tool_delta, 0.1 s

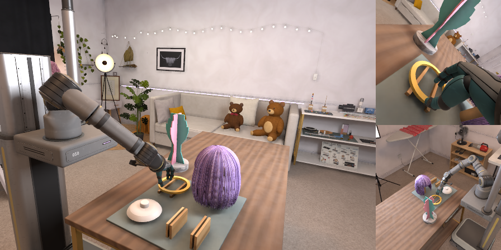R -70 449 813, 9 98 15, 48 -18 86, 36, tips 13 15 105, 18 63 106, 4 63 105. Base. Camera 522, 1 25 97, 100 -5 0

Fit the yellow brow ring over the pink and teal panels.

R500495526500500500493t500505499i500496499m500497500 B500500500
